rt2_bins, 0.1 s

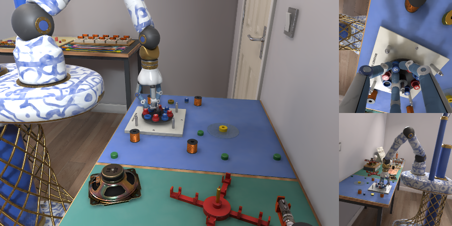R 374 151 52, 0 -1 -100, 99 -11 0, 19, tips 0 -17 146, 16 9 147, -15 9 146. Base. Camera 547 -768 471, -10 90 -44, 99 11 1

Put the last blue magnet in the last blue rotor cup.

0 128 128 128 128 128 128 203 128 128 128 128 128 128 128 128 128 128 128 128
